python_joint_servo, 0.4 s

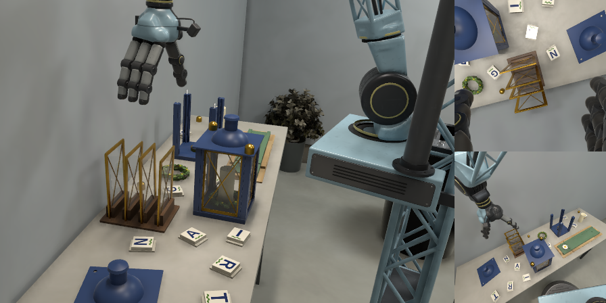R joints -17 16 28 104 -8 62 -42, 509 383 382, 0 0 -100, 0 100 0, 152, tips 0 -92 176, 30 90 178, 0 90 178, -30 90 178. Torso joints 580. Camera -131 1209 651, 44 -81 -38, -87 -50 7
arm.servo_j([-0.300, 0.276, 0.483, 1.822, -0.144, 1.079, -0.734])
arm.gripper.move(0.152)
arm.move_thumb(0.000, -0.092, 0.176)
arm.move_index(0.030, 0.090, 0.178)
arm.move_middle(0.000, 0.090, 0.178)
arm.move_ring(-0.030, 0.090, 0.178)
torso.move(0.580)

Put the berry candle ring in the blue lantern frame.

arm.servo_j([-0.238, 0.261, 0.470, 1.872, -0.136, 1.041, -0.834])
arm.gripper.move(0.151)
arm.move_thumb(0.000, -0.086, 0.178)
arm.move_index(0.030, 0.087, 0.179)
arm.move_middle(0.000, 0.087, 0.179)
arm.move_ring(-0.030, 0.087, 0.179)
